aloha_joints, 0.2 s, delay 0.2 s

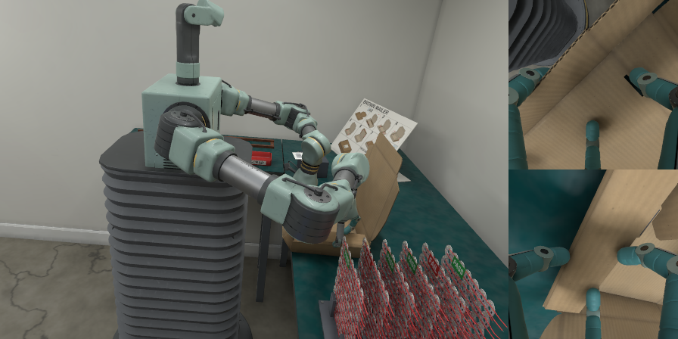R joints 77 38 -85 107 -126 96 134, 473 -127 64, 1 19 -98, 7 98 19, 58, tips 0 -37 139, 32 19 138, -32 18 138. L joints 74 27 -91 113 -135 114 122, 383 97 24, -15 8 -99, 29 96 3, 88, tips 0 53 147, 47 -29 147, -40 -24 145. Torso joints 340. Base. Camera 229 -1048 661, 0 91 -41, 100 3 7
[1.300, 0.471, -1.580, 1.969, -2.363, 1.993, 2.130, 0.62, 0.000, 0.053, 0.147, 0.047, -0.029, 0.147, -0.040, -0.024, 0.145, 1.350, 0.665, -1.478, 1.874, -2.202, 1.676, 2.330, 0.41, 0.000, -0.037, 0.139, 0.032, 0.019, 0.138, -0.032, 0.018, 0.138, 0.340, 0.000, 0.000, 0.000]

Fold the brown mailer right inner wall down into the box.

[1.361, 0.428, -1.666, 1.813, -2.237, 1.987, 1.760, 0.65, 0.000, 0.053, 0.147, 0.041, -0.024, 0.147, -0.054, -0.030, 0.148, 1.351, 0.663, -1.479, 1.870, -2.202, 1.677, 2.328, 0.41, 0.000, -0.037, 0.139, 0.032, 0.018, 0.138, -0.032, 0.019, 0.139, 0.340, 0.000, 0.000, 0.000]
